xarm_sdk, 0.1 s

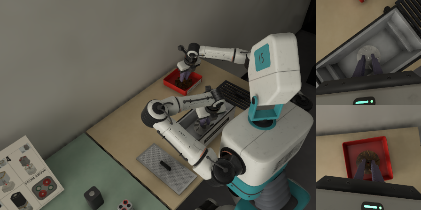R 681 -167 41, 31 -4 -95, -14 -99 0, 22. L 350 -6 54, 28 -10 -95, -35 -94 0, 23. Base. Camera -262 704 1147, 57 -40 -72, -62 -78 -5
right.set_servo_cartesian([681.1, -167.2, 41.1, -179.9, -18.4, -7.8])
right.set_gripper_position(146)
left.set_servo_cartesian([349.9, -5.6, 54.3, -180.0, -17.5, -20.6])
left.set_gripper_position(152)
base.move(0.0, 0.0, 0.0)

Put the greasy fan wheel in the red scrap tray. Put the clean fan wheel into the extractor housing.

right.set_servo_cartesian([681.7, -168.0, 40.1, -179.8, -18.3, -7.9])
right.set_gripper_position(246)
left.set_servo_cartesian([350.0, -5.6, 53.3, -180.0, -17.4, -20.6])
left.set_gripper_position(252)
base.move(-0.1, 0.0, 0.0)
